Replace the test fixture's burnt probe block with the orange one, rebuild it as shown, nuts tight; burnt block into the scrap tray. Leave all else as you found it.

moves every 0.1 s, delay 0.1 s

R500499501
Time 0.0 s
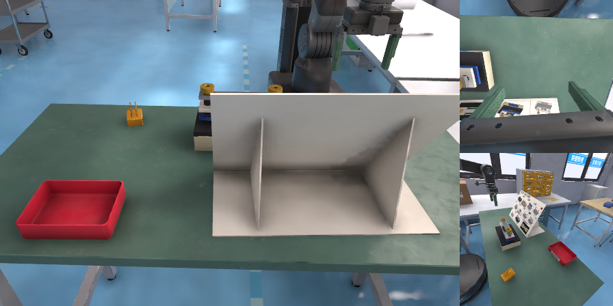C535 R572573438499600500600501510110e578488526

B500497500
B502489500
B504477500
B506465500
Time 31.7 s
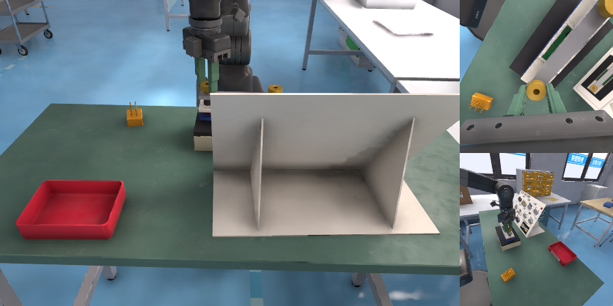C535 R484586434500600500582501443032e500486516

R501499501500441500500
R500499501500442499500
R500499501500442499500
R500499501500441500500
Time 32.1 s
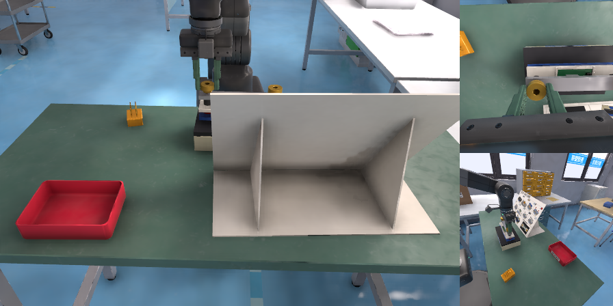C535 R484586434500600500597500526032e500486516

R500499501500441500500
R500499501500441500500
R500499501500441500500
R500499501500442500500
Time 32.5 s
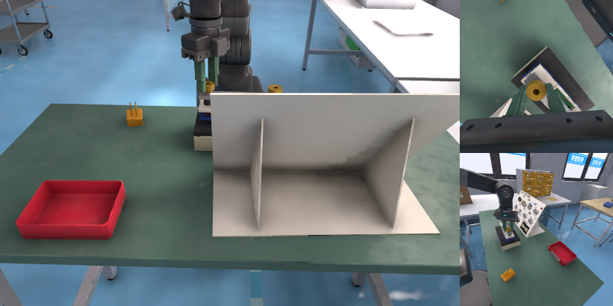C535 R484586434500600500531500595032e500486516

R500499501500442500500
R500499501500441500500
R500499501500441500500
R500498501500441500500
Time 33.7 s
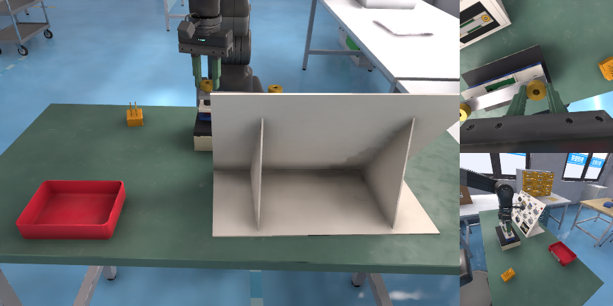C535 R484585434500600500404500527032e500486516

R498490501500508500500
R492490499500523500500
R484493497500539500500
R476498496500551500500
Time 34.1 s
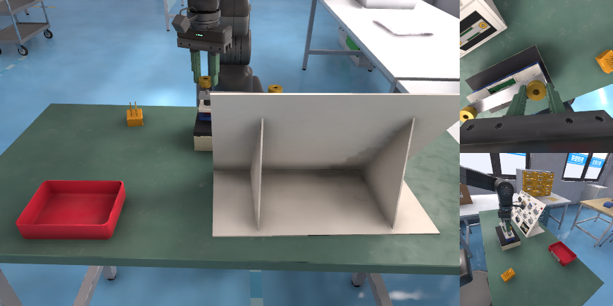C535 R481582434500600500413500549032e499486517

R471503495500556500500
R470511495500558500500
R472520496501558501500
R475530498501558501500
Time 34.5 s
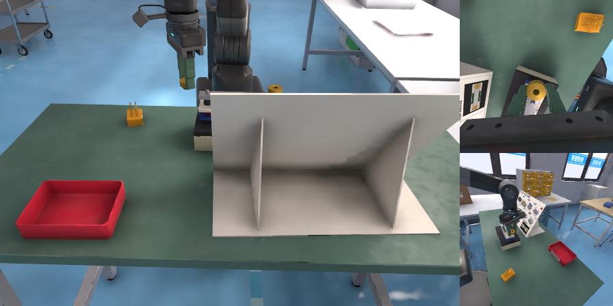C535 R469585432501600500478500598032e496487510

R478536499500559500500
R480539500500559500500
R482541500500558500500
R484542499500558501500
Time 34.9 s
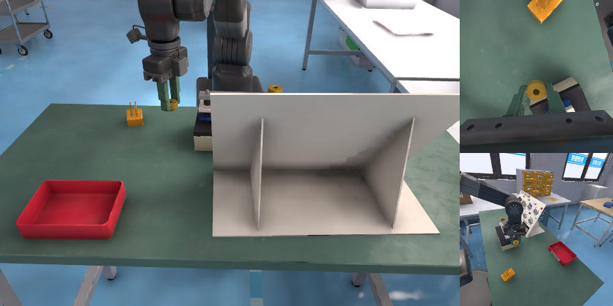C535 R460601431500600500561500580032e491491499

R487540500500555501500
R492531501500539500500
R497520501500521500516
R500509501500509500500
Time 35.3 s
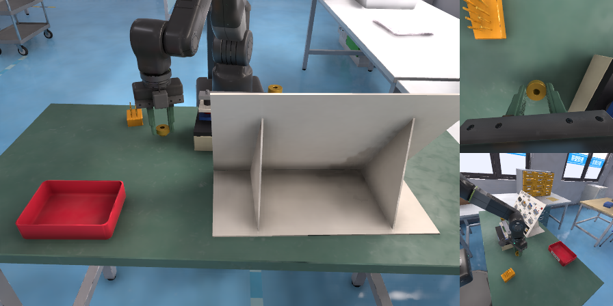C535 R455617431500600500598500522032e488495490

hold
R500499501
hold
hold
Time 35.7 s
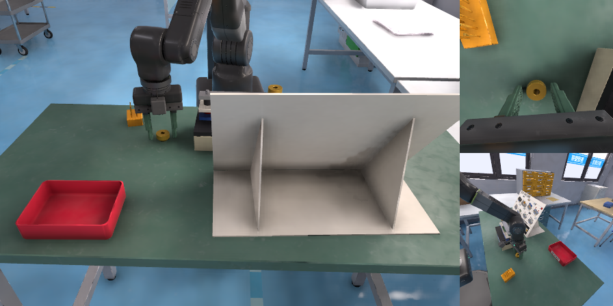C535 R455618431500600500598500520048e487495489

hold
hold
R501493501
R502484500500503500500
R506471499500518500500
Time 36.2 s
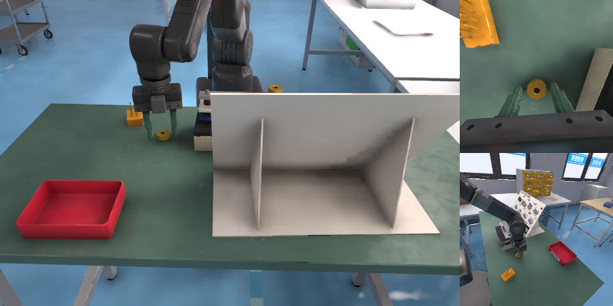C535 R455615431500600500598500518048e488494491

R512460497500535500500
R521453495500545500500
R529451493500548500500
R536453495500550500500
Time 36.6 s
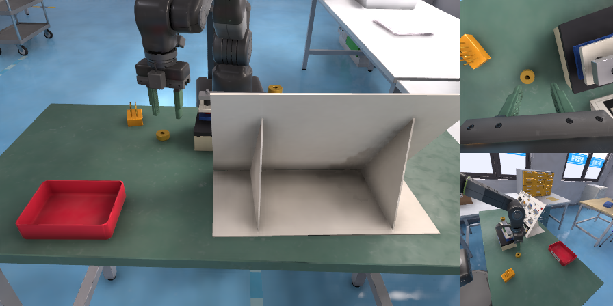C535 R463596429500600500591500459048e494490502

R540457499500551500500
R546464503500550499500
R552472506500549499500
R556481507501549499500
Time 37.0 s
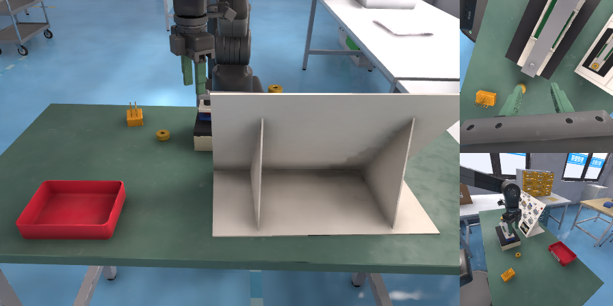C535 R482581429499600500539500408048e499487513

R558488508501550499500
R559494508500550499500
R559497508500549500500
R555498508500545499500
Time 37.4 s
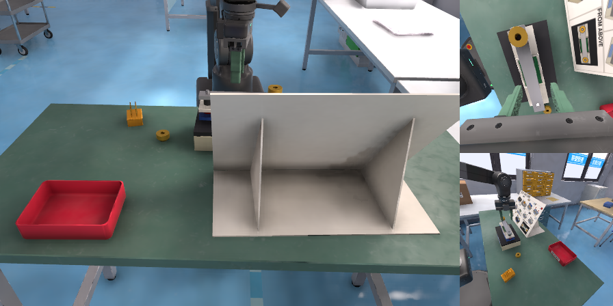C535 R507577432499600500467500405048e503486519

R548498507500540499500
R534498505500529499500
R521499503500518499500
R509500501500508499500
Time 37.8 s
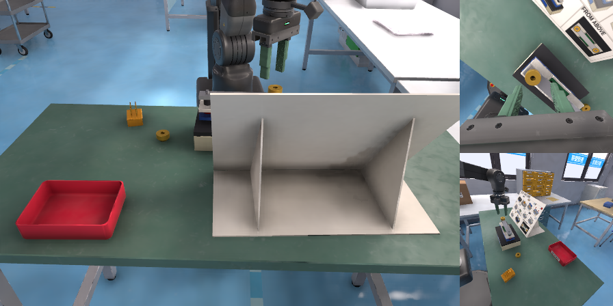C535 R524576434500600500429500430048e505486519

hold
hold
R500500501500500500500
hold
hold
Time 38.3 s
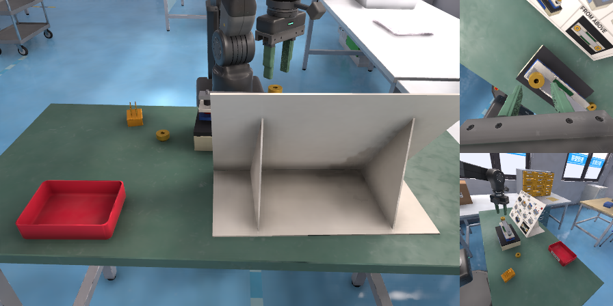C535 R524576434500600500428500430048e506486519

R499505500
R499511500
R499518500
R500521500
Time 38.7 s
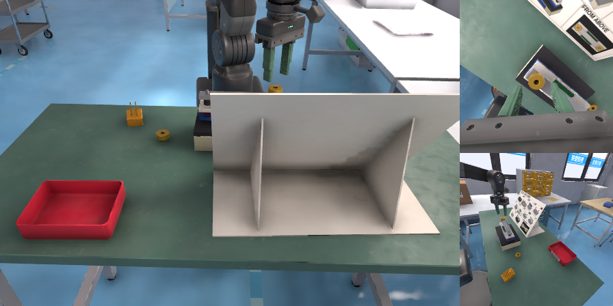C535 R524579434500600500428500430048e506486518

R500519500
R500514501
R499507501
hold
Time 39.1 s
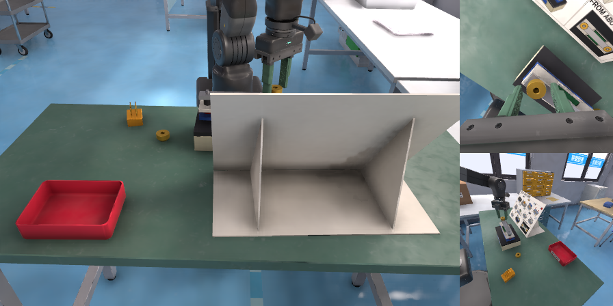C535 R524587434500600500428500430048e507487515

hold
R500500500500500500474
hold
hold
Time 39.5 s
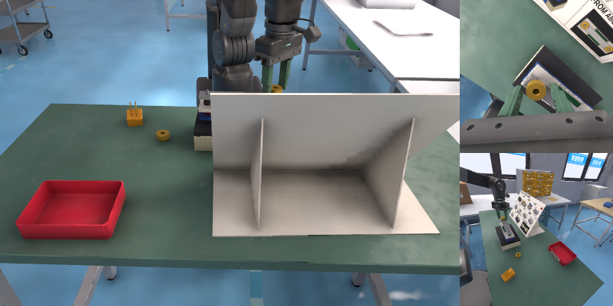C535 R524587434500600500428500430048e507487515

hold
hold
hold
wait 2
R500499501500476500500
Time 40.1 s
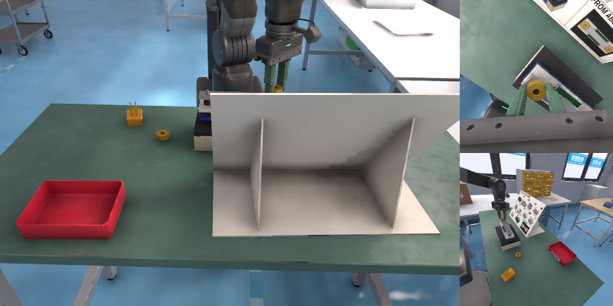C535 R524587434500600500428500430032e507487515

R500499501500452500500
R500499501500442500500
R500499501500442500500
R500499501500442499500
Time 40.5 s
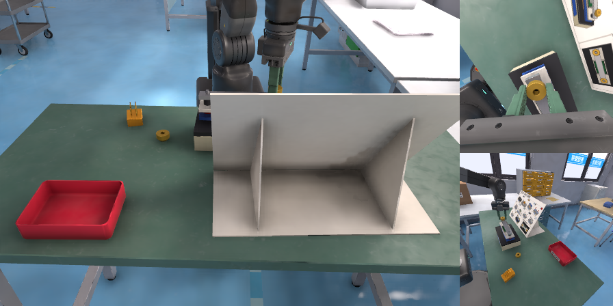C535 R524587434500600500487500401032e507487515

R500499501500441499500
R500499501500441499500
R500499501500441500500
R500499501500441500500
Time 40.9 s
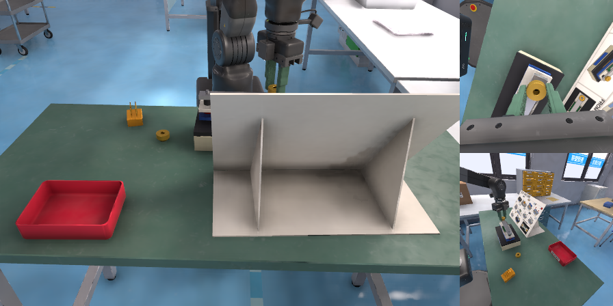C535 R524587433499600500575500434032e507487515

R500499501500441499500
R500499501500442499500
R500499501500442499500
R500499501500441499500
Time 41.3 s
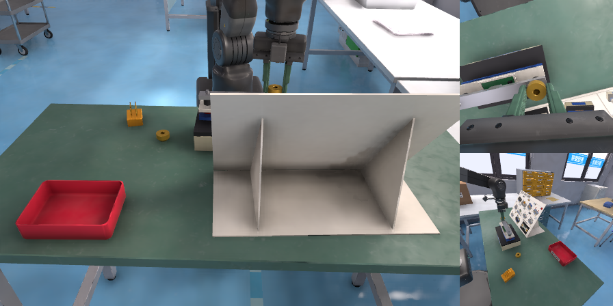C535 R524587433499600500600501504032e507487515

R500499501500441499500
R500499501500441499500
R500499501500441499500
R500499501500442499500
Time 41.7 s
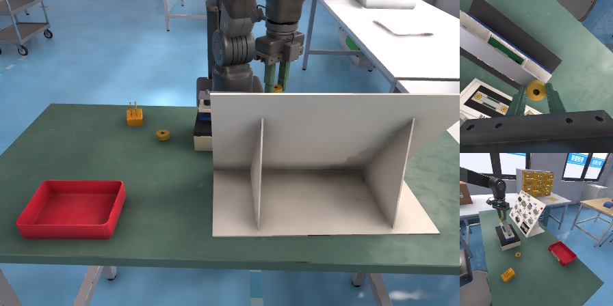C535 R524587433499600500560500580032e507487515

R500499501500442499500
R500499501500441500500
R500499501500441500500
R500499501500441500500
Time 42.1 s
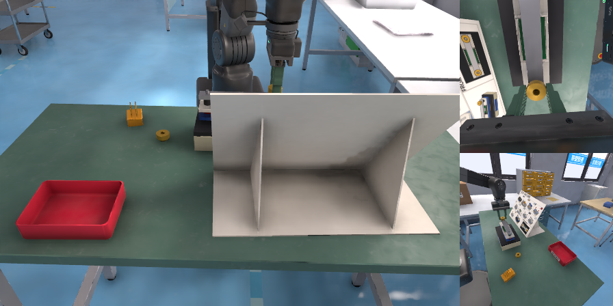C535 R524587434500600500478500598032e507487515

R500499500500441500500
R500499500500442500500
R500499500500446500510
R500499500500465500509
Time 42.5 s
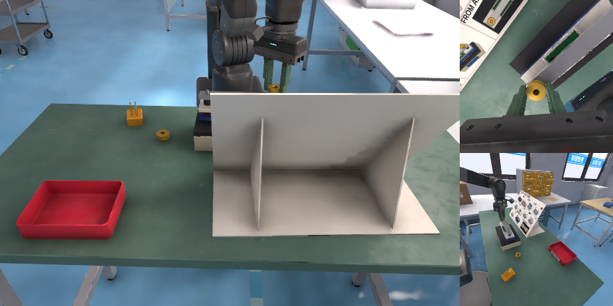C535 R524587434500600500412500547032e507487515

hold
R500499500500498500500
hold
hold
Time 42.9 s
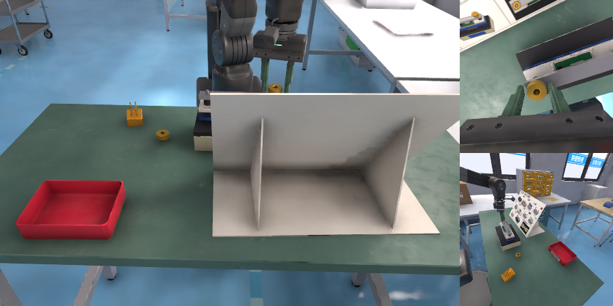C535 R524587434500600500404500527041e507487515

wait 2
R500500501500524500500
R500500501500549500500
R500500500500558500500
R500499500500558500500
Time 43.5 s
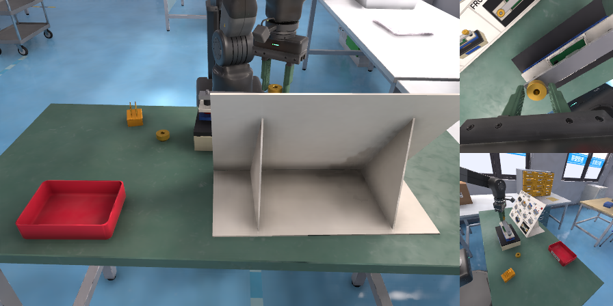C535 R524587434500600500426500567041e507487515

R499499501500559500500
R499499501500559500500
R500500500500558500500
R500500500500558500500
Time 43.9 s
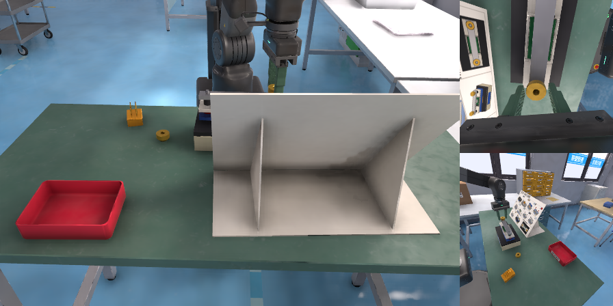C535 R524587434500600500514500599041e507487515

R500500501500559500500
R500499501500559500500
R500499501500559500500
R500500500500559499500
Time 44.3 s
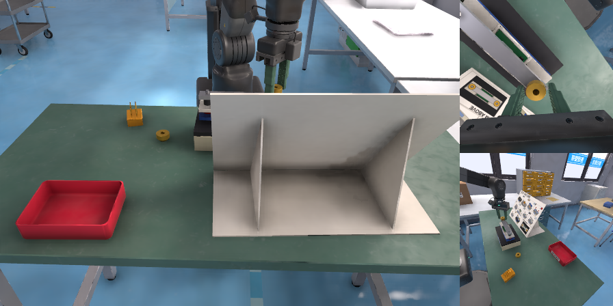C535 R524587434499600500579501561041e507487515

R499500500500558499500
R499500501501558500500
R500499501501559500500
R500500500500559500500
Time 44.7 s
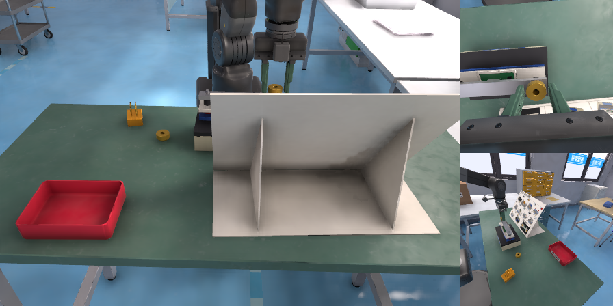C535 R524587434500600500595500468041e507487515

R500500500500558500500
R500500501500558500500
R500499501500559500500
R499499501500559500500
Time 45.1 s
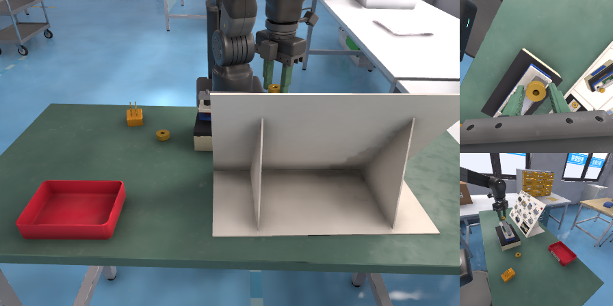C535 R524587434500600500537500407041e507487515

R499499500500559500500
R500500500500558500500
R500500500500558500500
R500500501500555500481
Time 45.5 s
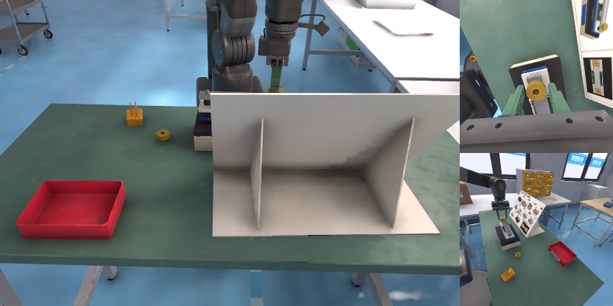C535 R524587433500600500453500412041e507487515

R500499501500535500500
hold
hold
R500500501500496500500
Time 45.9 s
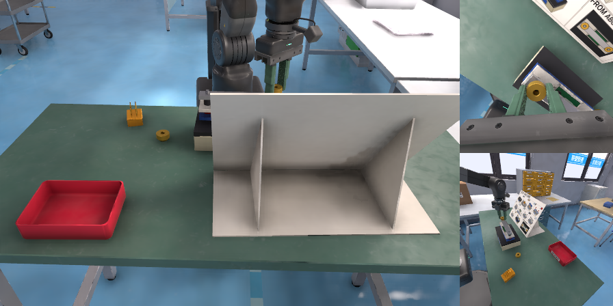C535 R524587434500600500428500431032e507487515

R500499501500476500500
R500499501500454500500
R500499501500443500500
R500499501500441500500
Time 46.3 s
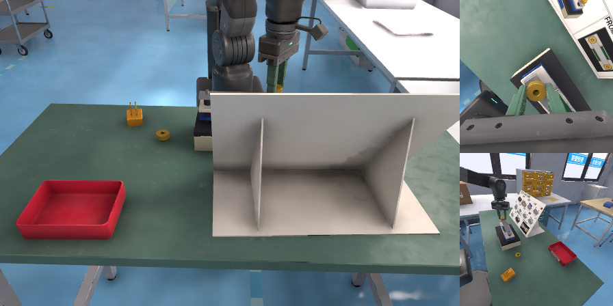C535 R524587434500600500466500406032e507487515

R499499500500441500500
R499499500500442500500
R500499500500442499500
R500499500500441499500
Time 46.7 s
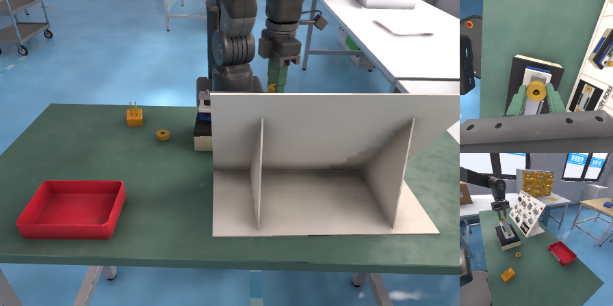C535 R524587434500600500559500419032e507487515

R500499500500441499500
R500499500499441499500
R500499500499441499500
R500499500500441499500
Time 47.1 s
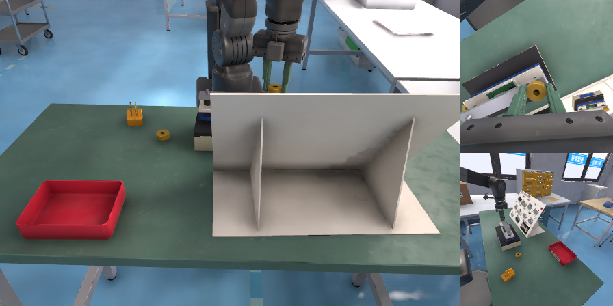C535 R524587434499600500599501483032e507487515

R500499500500442499500
R500499500500442499500
R501499500500441499500
R501499500500441499500
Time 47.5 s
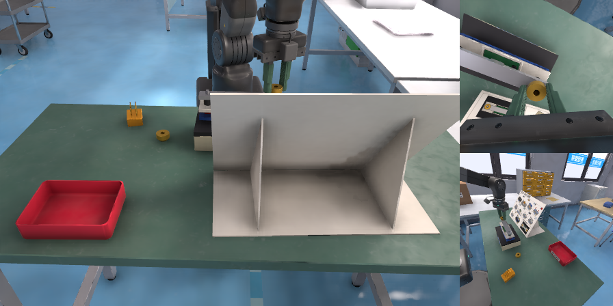C535 R524586434499600500577501564032e507487515

R501499500500441499500
R501499500500441499500
R501499500500442499500
R501499500500442499500
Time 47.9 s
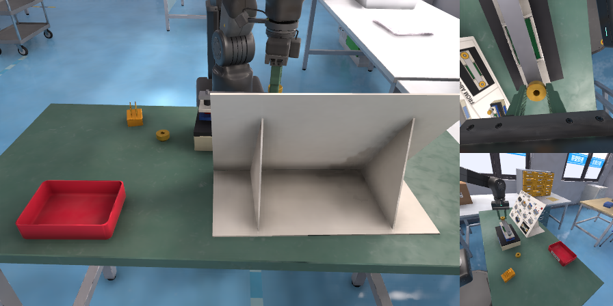C535 R524586434499600500500500600032e507487515

R501499500500441499500
R501499501500441499500
R501499501500441499500
R501499501500445500510
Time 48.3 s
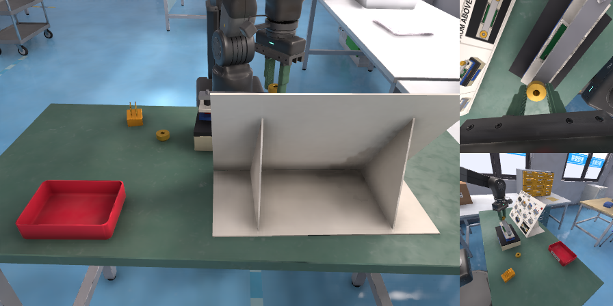C535 R524586433500600500423500564032e507487515

R501500501500466500509
R501500501500488499500
hold
R499499501500500500500
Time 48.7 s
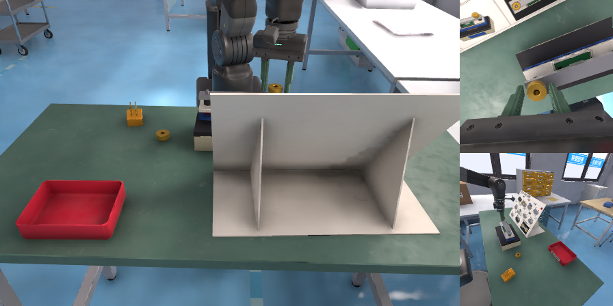C535 R524586434500600500404500527041e507487515

hold
hold
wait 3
R500500500500524500500
R500500500501548500500
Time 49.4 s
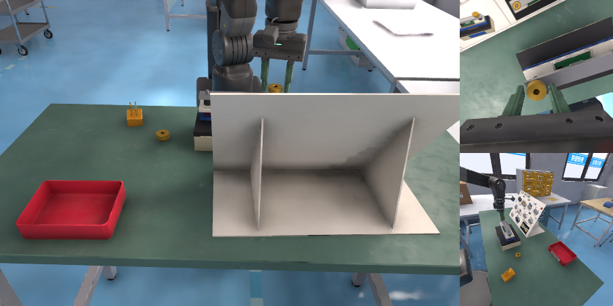C535 R524586434500600500408500540041e507487515

R500500500501558500500
R500499501500559500500
R499499501500559500500
R499499501500559500500
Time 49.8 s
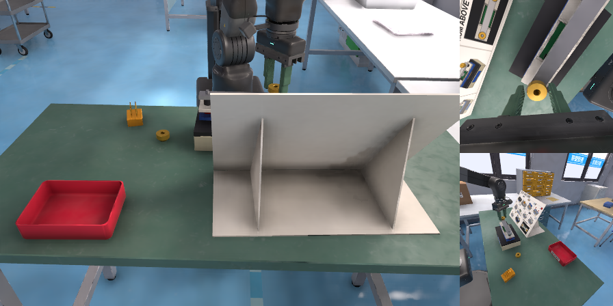C535 R524586434500600500461500592041e507487515

R500500500500559500500
R500500500500558500500
R500500501501558500500
R500500501501559500500
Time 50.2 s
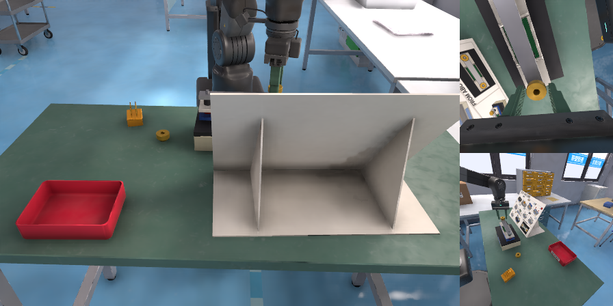C535 R524586434500600500545500589041e507487515

R500499500500559500500
R499499500500558500500
R499499501500558500500
R500500501500559500500
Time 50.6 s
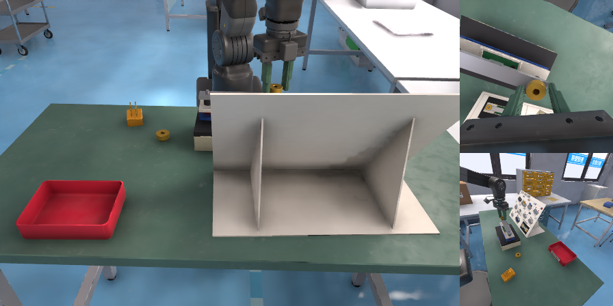C535 R524586434500600500599500512041e507487515

R500500501500559500500
R500500500500559500500
R500500500500558500500
R500499501500558500500
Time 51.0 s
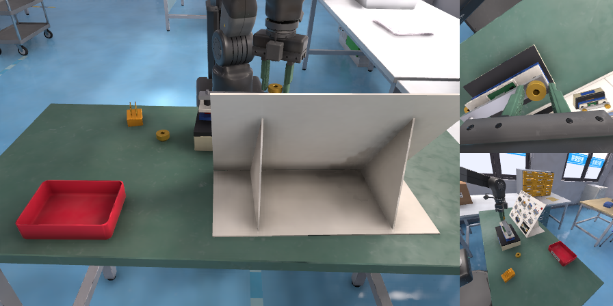C535 R524586434500600500580500440041e507487515

R500499501500559500500
R500499501500559499500
R500500500500558499500
R499500500500558500500
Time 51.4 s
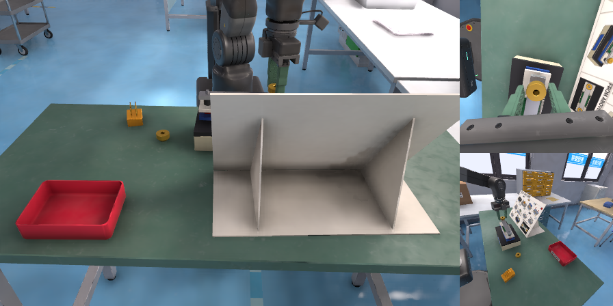C535 R524586434500600500505500400041e507487515

R499500500500559500500
R500499501500555500481
R500499501500534500500
R500500501500512500500
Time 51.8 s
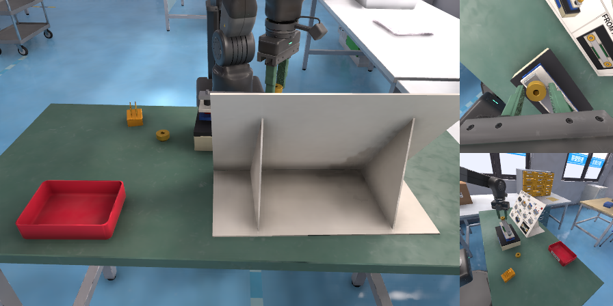C535 R524586434500600500431500427041e507487515

R499500500500502500500
R500500501
hold
R500500501500496500500
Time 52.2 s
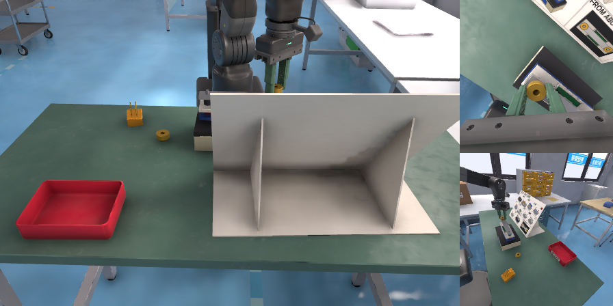C535 R524586434500600500429500430032e507487515

R500500501500476500500
R500500501500454500500
R500500501500443500500
R500500501500442500500
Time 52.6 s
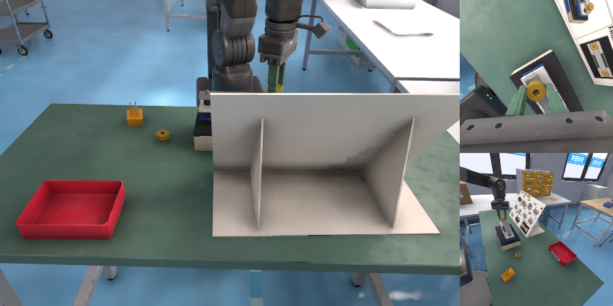C535 R524586434500600500477500403032e507487515

R500500500500442500500
R500500500500441500500
R500500500500441500500
R500500500500441500500
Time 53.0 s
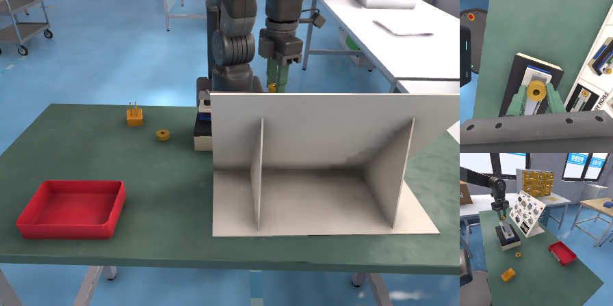C535 R524586434500600500559500419032e507487515

R500500500499441500500
R500500500499441500500
R500500500500441500500
R500500500500442500500
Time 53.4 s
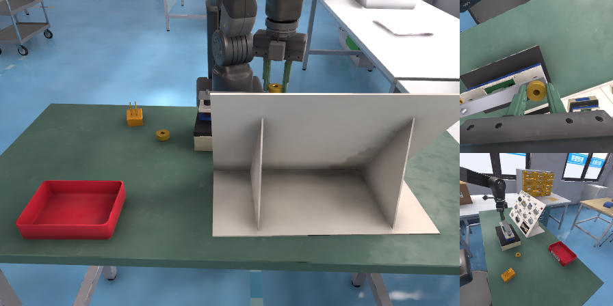C535 R524586434499600500600501494032e507487515

R500500500500442499500
R500500500500441499500
R500500500500441499500
R501500500500441499500
